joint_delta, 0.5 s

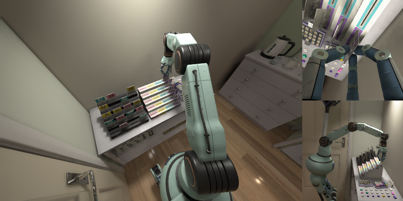R joints 24 46 54 2 76 -24, 573 -261 1013, -5 0 -100, 100 -1 -5, 9, tips 0 -14 146, 10 6 145, -10 6 145. Torso joints 281. Base. Head -29 52. Camera 38 174 1525, 54 -30 -79, -48 -88 0

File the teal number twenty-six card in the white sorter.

R500500499500501500510t500497501i505503502m495503501 B500500500 E500500
